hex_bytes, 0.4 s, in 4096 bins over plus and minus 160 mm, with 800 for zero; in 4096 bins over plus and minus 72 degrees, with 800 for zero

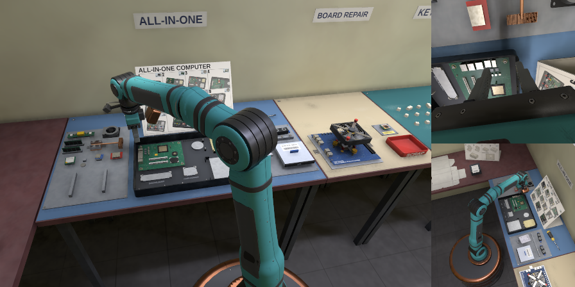R -300 709 865, 1 100 0, -32 0 95, 46. Camera 786, 2 65 76, 100 -3 0

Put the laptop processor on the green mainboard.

D9A7FB8028017FF81C95C
